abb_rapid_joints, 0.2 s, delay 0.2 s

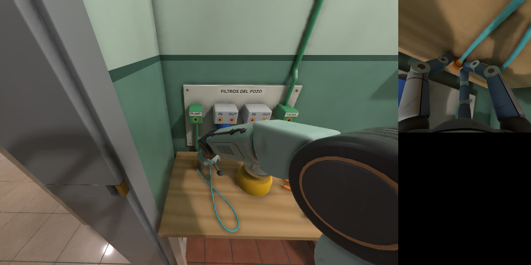R joints -23 15 98 -28 29 -51, 584 193 18, 48 4 -88, -6 100 2, 17, tips 0 -33 149, 5 2 144, -10 5 147. Torso joints 21. Base. Camera 111 213 523, 82 3 -57, 4 -100 0
MoveAbsJ [-23.0,15.3,98.1,-27.8,28.5,-50.8], vmax, fine, tool0;
g_MoveTo 16.7;
Set_thumb [0.0,-33.2,149.3];
Set_index [4.6,2.2,144.5];
Set_middle [-9.5,4.9,147.0];
Set_torso [20.9];
Set_base [0.0,0.0,0.0];

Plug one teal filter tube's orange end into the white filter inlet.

MoveAbsJ [-22.8,15.4,98.2,-26.7,28.1,-51.6], vmax, fine, tool0;
g_MoveTo 18.7;
Set_thumb [0.0,-38.5,146.9];
Set_index [4.1,1.8,144.6];
Set_middle [-8.6,4.5,146.8];
Set_base [0.0,0.1,0.0];
